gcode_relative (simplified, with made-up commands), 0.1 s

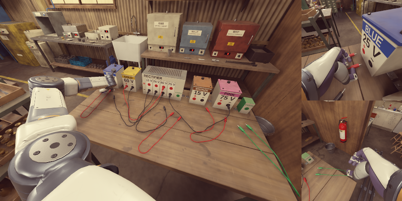R 525 -289 302, 42 28 -86, 55 -84 0, 22, tips 15 29 124, 21 65 126, 4 65 125, -12 66 122, -28 68 109. L 483 772 14, 46 21 -86, 41 -91 0, 12, tips 17 -28 106, 17 -66 108, 6 -44 74, -10 -40 66, -22 -39 59. Base. Head 39 41. Camera 116 53 546, 59 47 -66, 62 -78 0

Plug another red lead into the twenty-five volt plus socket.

T1 G91 G1 X0.0 Y0.0 Z0.0 A0.0 B0.0 C0.0 S21.4
T2 G91 G1 X1.1 Y0.5 Z-5.2 A0.0 B0.0 C0.0 S10.1
T2 M100 (thumb) 1.4 -2.5 0.2
T2 M100 (index) 1.1 2.8 0.4
